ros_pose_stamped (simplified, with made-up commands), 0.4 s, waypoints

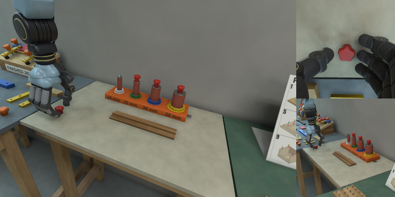R 508 -12 35, 4 -2 -100, -94 33 -5, 41, tips 0 -33 176, 30 30 178, 0 31 178, -30 31 178. Camera 49 -370 384, 87 2 -49, 9 -99 12
pose: {position: {x: 0.5082, y: -0.0121, z: 0.0355}, orientation: {x: -0.577, y: 0.816, z: -0.022, w: 0.011}}
gripper: {position: 0.0409}
thumb: {thumb_x: 0.0000, thumb_y: -0.0334, thumb_z: 0.1756}
index: {index_x: 0.0303, index_y: 0.0302, index_z: 0.1779}
middle: {middle_x: 0.0000, middle_y: 0.0308, middle_z: 0.1781}
ring: {ring_x: -0.0303, ring_y: 0.0306, ring_z: 0.1779}

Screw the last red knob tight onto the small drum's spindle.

pose: {position: {x: 0.5077, y: -0.0123, z: 0.0313}, orientation: {x: -0.572, y: 0.820, z: -0.023, w: 0.012}}
gripper: {position: 0.0390}
thumb: {thumb_x: 0.0000, thumb_y: -0.0332, thumb_z: 0.1756}
index: {index_x: 0.0303, index_y: 0.0293, index_z: 0.1776}
middle: {middle_x: 0.0000, middle_y: 0.0288, middle_z: 0.1781}
ring: {ring_x: -0.0303, ring_y: 0.0304, ring_z: 0.1779}
